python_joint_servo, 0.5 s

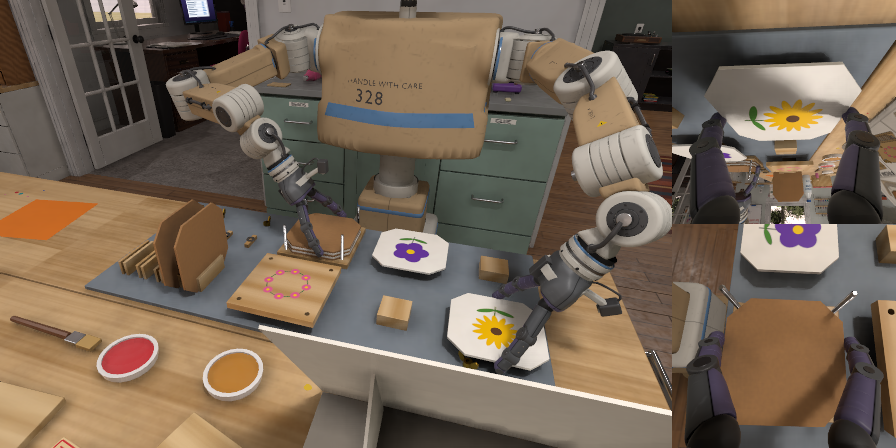R joints 75 36 -78 106 -60 2 155, 375 -72 43, -1 61 -79, 100 1 -1, 126, tips 0 -77 145, 0 78 144. L joints 96 17 -133 32 -46 61 -52, 554 262 38, 0 -47 -88, 100 1 0, 126, tips 0 76 145, 0 -77 145. Torso joints 399. Base. Camera 1065 161 482, -82 -26 -50, -31 95 0
right.servo_j([1.307, 0.635, -1.369, 1.856, -1.048, 0.026, 2.703])
right.gripper.move(0.126)
right.move_thumb(0.000, -0.077, 0.145)
right.move_index(0.000, 0.078, 0.144)
left.servo_j([1.675, 0.303, -2.316, 0.557, -0.803, 1.062, -0.911])
left.gripper.move(0.126)
left.move_thumb(0.000, 0.076, 0.145)
left.move_index(0.000, -0.077, 0.145)
torso.move(0.399)
base.move(0.000, 0.000, 0.000)

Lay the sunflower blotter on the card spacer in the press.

right.servo_j([1.341, 0.642, -1.345, 1.889, -1.080, 0.045, 2.750])
right.move_thumb(0.000, -0.086, 0.139)
right.move_index(0.000, 0.085, 0.140)
left.servo_j([1.805, 0.435, -2.086, 0.889, -1.004, 0.817, -0.913])
left.gripper.move(0.121)
left.move_thumb(0.000, 0.070, 0.148)
left.move_index(0.000, -0.066, 0.149)
